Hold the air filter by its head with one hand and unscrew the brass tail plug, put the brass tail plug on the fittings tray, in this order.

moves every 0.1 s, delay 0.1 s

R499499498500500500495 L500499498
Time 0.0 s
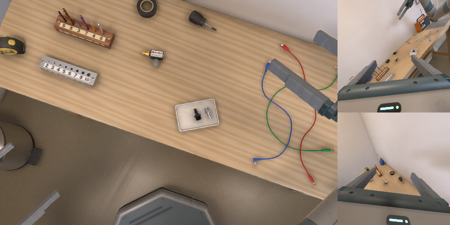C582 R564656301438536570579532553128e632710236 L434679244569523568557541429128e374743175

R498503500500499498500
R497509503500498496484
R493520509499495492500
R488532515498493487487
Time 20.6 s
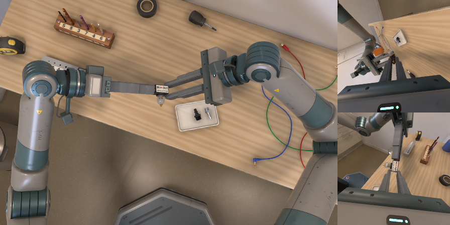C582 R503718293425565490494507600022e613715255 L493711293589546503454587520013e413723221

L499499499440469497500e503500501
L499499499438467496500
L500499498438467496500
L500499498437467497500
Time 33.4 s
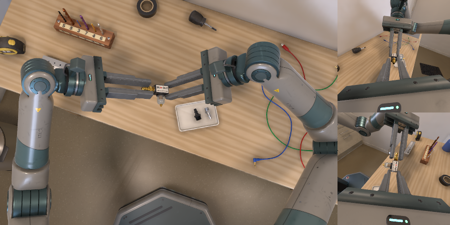C582 R503718293425565490494507600022e613716255 L492711293588547501508488401024e414722222

L500499499563533503500
L499499499563533502500
L499499498563534503500e500499500
L499499498563534503500
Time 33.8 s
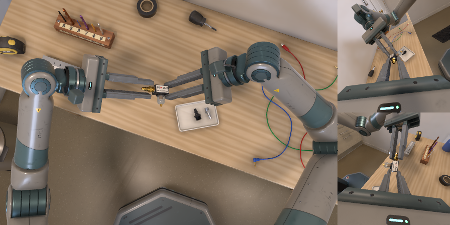C582 R503718293425565490494507600022e613716255 L492711293588547502476547415024e413722221

L500499498563533503500
L500499499563533503500
L500499499563533503500e501500500
L500498499558531503500
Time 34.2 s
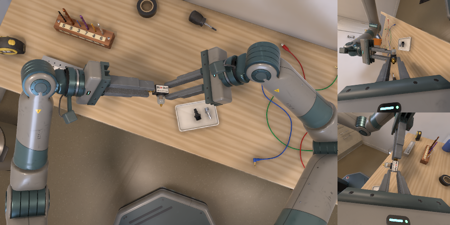C582 R503718293425565490494507600022e613716255 L492711293588548502454586480024e413722221

L500498498548526502500
L500499498534518502500
L499499498519510501500
hold
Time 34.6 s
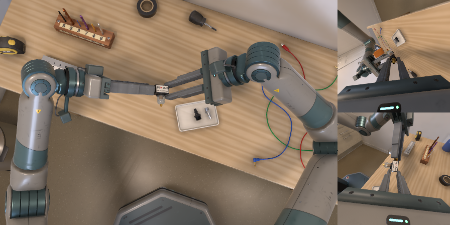C582 R503718293425565490494507600022e613715255 L492711293588547502455581539024e413722221

hold
L500499499501500500476
hold
hold
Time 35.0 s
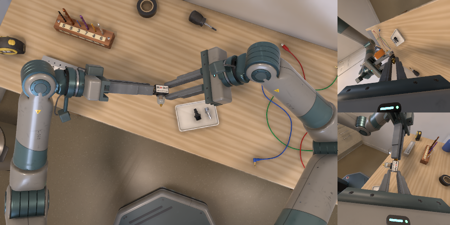C582 R503718293425565491494507600022e613715255 L492711293588547503456579542013e412722221

hold
L499499499495497499500
L500499499485492499500
L500499499471485499500
L500499498457477498500e504499502
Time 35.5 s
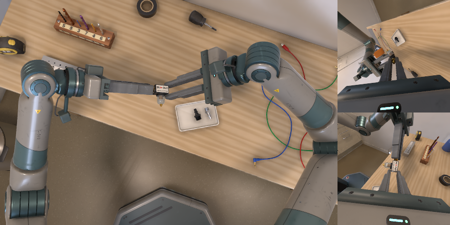C582 R503718293425565491494507600022e613715255 L492711293588547502454585527013e412722221

L500499498446471498500
L499499498441468497500
L499499498438467497500
L499499498437467497500e504499502
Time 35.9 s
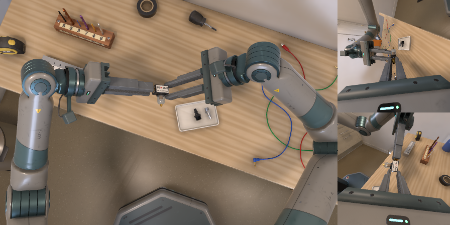C582 R503718293425565490494507600022e613715255 L492711293588547502456583466013e413722221

L499499498437467497500
L500499498437467497500
L500499498438467497500
L500499498438467497500e503501501
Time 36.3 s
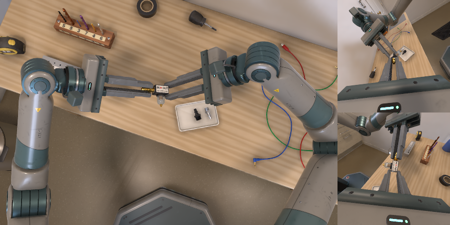C582 R503718293425565490493507600022e613715255 L492711293588547501482536409013e414722221

L499499499437467498500
L500499499437466498500
L500498499437466498500e504501501
L500498498438466497500
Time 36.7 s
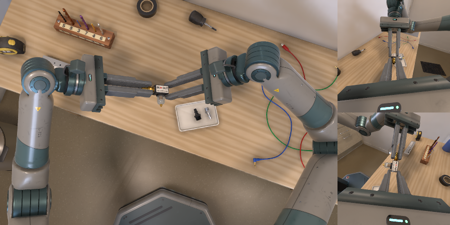C582 R503718293425565490493507600022e613716255 L492711293588547500518467407013e414722222

L499499498438466497500
L499499498437466497500
L499499499437467497500e503501500
L500499499437467497500
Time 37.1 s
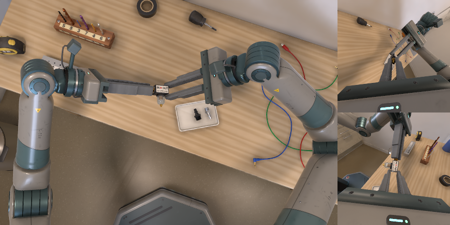C582 R503718293425565490493507600022e613716256 L492711293589546501543418463013e414723221

L500499499437467498500
L500499498437467498500e504501500
L500499498438467498500
L499499498438466498500
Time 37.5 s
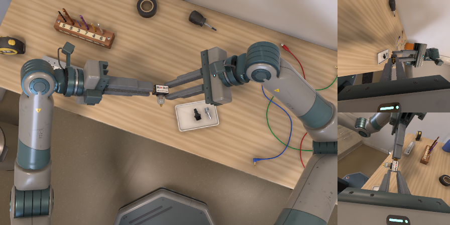C582 R503718293425565490493507600022e613716255 L492711293589546501541419541013e415724221

L499499499437466497500
L499499499437466497500e504501501
L499499499442470497500
L500499499452475498500
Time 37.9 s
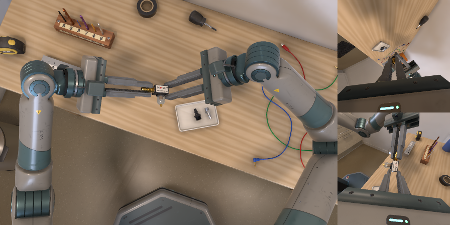C582 R503718293425565490493507600022e613715256 L492711293589546503513469594013e416724221

L500499499466482498500
L500499498481489499500
hold
hold
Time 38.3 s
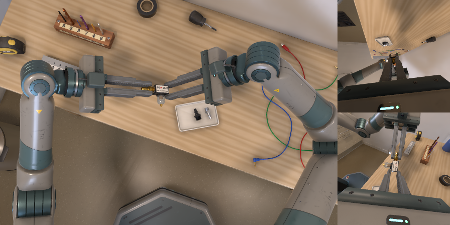C582 R503718293425565490493507600022e613716256 L492711293589546502494507600013e416725221

hold
hold
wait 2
L499499499500500500511
hold
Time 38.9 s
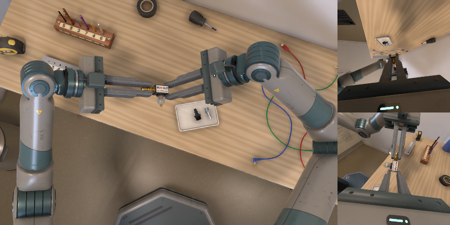C582 R503718293425565490493507600022e613716256 L492711293589546503493507600014e416725221

hold
hold
L500498498506503500500
L500498498515507501500
L500499498529515502500
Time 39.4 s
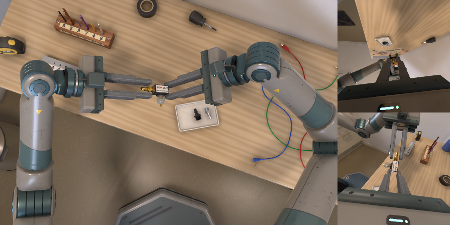C582 R503718293425565490494507600022e613716255 L492711293589546502495504600024e416724221

L500499499544523503500e500498501
L500499499555528503500
L500498499560531503500
L499498498562532503500
